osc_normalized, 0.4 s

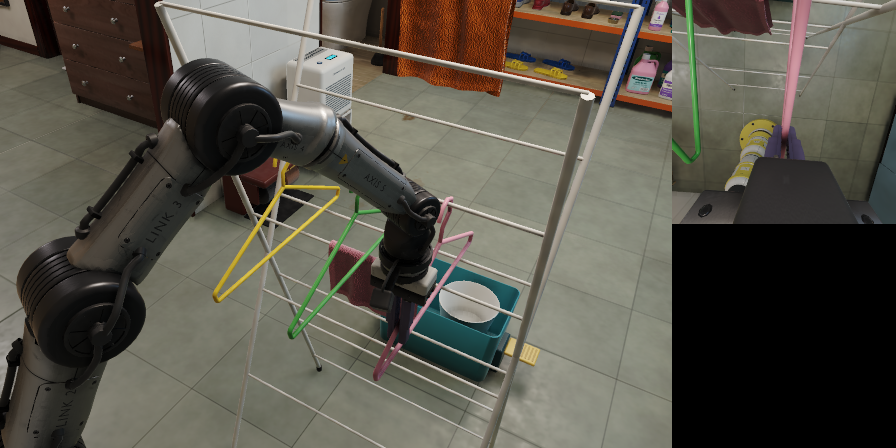R 441 -169 896, 8 0 -100, 0 -100 0, 7. Camera -97 -366 1498, 70 41 -58, 52 -86 3

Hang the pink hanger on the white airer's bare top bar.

[0.024, 0.002, 0.076, -0.008, -0.026, 0.000, 0.97]
